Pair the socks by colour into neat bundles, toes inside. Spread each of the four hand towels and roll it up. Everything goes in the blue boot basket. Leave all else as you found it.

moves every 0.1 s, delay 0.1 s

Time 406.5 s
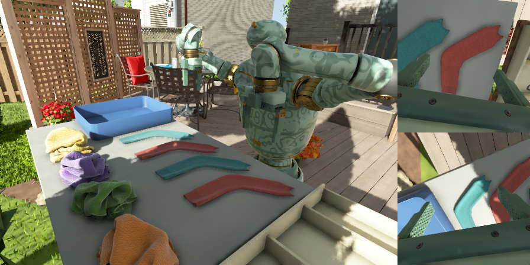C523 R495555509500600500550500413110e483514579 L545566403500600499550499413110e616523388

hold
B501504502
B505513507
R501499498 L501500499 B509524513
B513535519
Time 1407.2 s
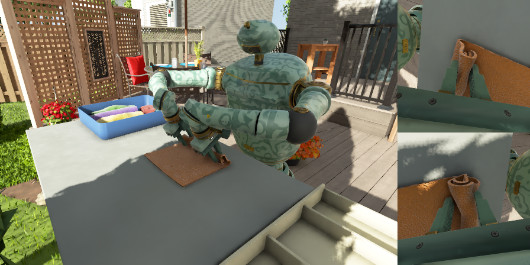C523 R491601466536589529560454566041e458547521 L518602430537588530435548441020e565554386

R494499494498500503505 L494498495498500503523
R493499494498500502500 L494498494498500502500
R493498494498500502500 L494498494498500502500
R494498495498500503500 L494499495497500503500
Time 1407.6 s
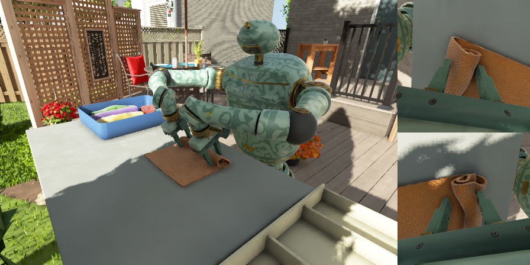C523 R488601463532591526562459567046e458546520 L515602428534590527433543439043e565553386

R495499495497500504505 L494499495497500505505
R494499495497500505500 L495499495496500505500
R494498495496500505500 L495499495496500505500
R496495496494500506500 L496495496494500507500
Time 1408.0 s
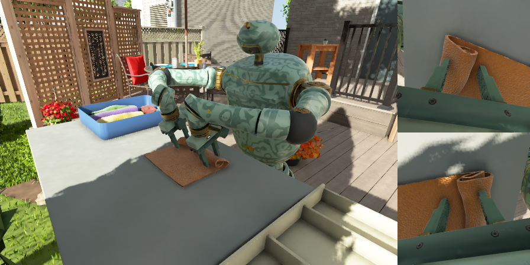C523 R485601460527594522564466569051e458545520 L512602425528594522430535437048e565553386

R498491498493500509500 L498491498493500509500
R499488499493500510500 L498488499492500510500
R499488499492500510500 L499488499491500510500
R502491502491500510500 L502491501491500511500
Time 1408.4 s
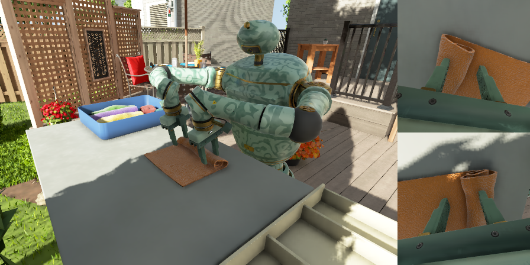C523 R484597459514598512567482572051e458541523 L510598424514598511427518434048e568550384

R506493505491500511500 L506493504491500512503
R508493505491500512500 L508493506491500512500
R508493505491500512500 L508493506491500512500
R508493506491500512500 L508494506490500511500
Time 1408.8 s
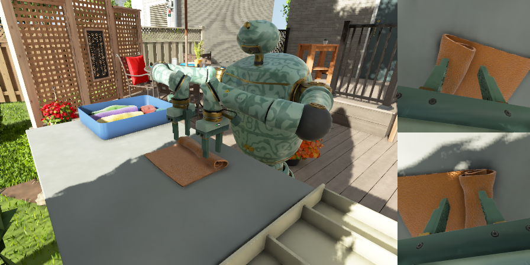C523 R487594461496600498569504572051e457538528 L513595426496600497425495434051e573548382

R508493506491500511500 L507494506491500510500
R505495503494499506500 L505495504495500506500
L502498501
L500500500500500500500
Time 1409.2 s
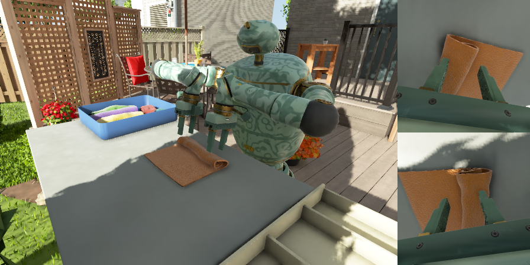C523 R489592463484598487567521572051e457536530 L515592428484598487427479435051e574546381

hold
R501500502500500501504 L501501501500500500496e499505500
R505506505 L499506500
R509513508499501502503 L496512500500500500496
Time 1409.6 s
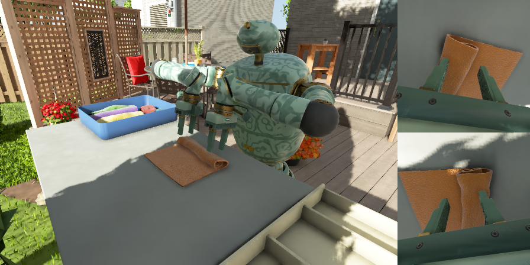C523 R489592463483598487567521572055e456537529 L515593428484598487427479435047e574548381

R510515510499501503500 L495514501499501500500
R510515509499500502500 L496514501
R507514506499500501500 L498513500
R502514503 L500513500
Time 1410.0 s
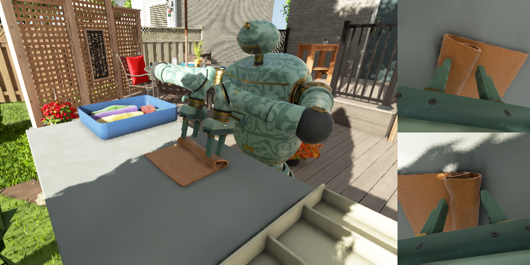C523 R493599467481597486567524571057e456541529 L513600428484598486427479435043e572553382

R500513501 L501513500
R500512500500500500493 L500512500500500501496
R500507499499500501500 L500507500499500501500
R499502499499500502494 L500503499498500502495
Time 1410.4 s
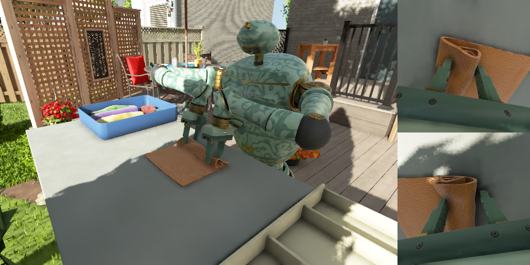C523 R493604467480597485567525570050e456544528 L513604428483598486427478435039e573556382

R498501499499499502500 L498503499498500502500
R497500498498499502491 L498503498498500503495
R497500498498500502500 L498503498498500503500
R497501498499501502495 L498502498498499503496
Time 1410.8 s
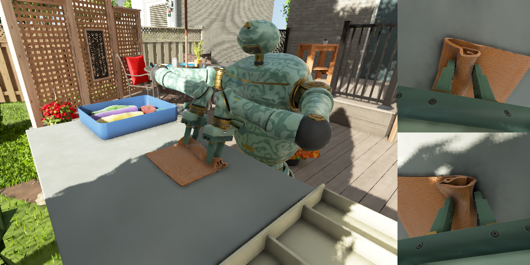C523 R492604466477596482565529570035e456543528 L513604427480597484427474436030e573556382

R497500498499500502500 L498503497
R497500499499500502494 L498502498499500501496
R497500499 L498502498498500501500
R497500498499500501493 L498502498498500502495
